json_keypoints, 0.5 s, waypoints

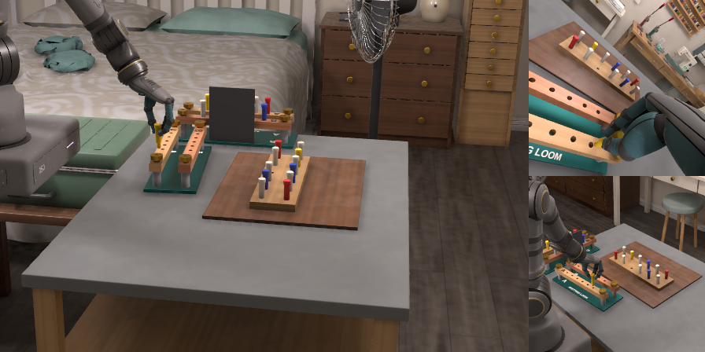R 367 137 117, 0 2 -100, 96 -30 -1, 3, tips 12 29 104, 17 42 105, 4 47 105. Base. Camera 834 -1588 662, -13 93 -34, 99 15 2
{"arm": {"points": [366.6, 135.2, 237.3, 355.7, 140.4, 117.4, 377.4, 133.8, 117.3], "thumb": [12.4, 29.4, 104.0], "index": [17.2, 41.9, 104.6], "middle": [4.1, 47.4, 105.0]}, "base": [0.0, 0.0, 0.000]}

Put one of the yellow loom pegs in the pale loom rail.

{"arm": {"points": [370.7, 142.9, 232.6, 358.8, 143.2, 112.7, 377.9, 137.3, 112.5], "thumb": [13.7, 39.1, 101.0], "index": [17.1, 36.8, 103.1], "middle": [4.2, 42.5, 102.9]}, "base": [-0.1, 0.0, 0.000]}
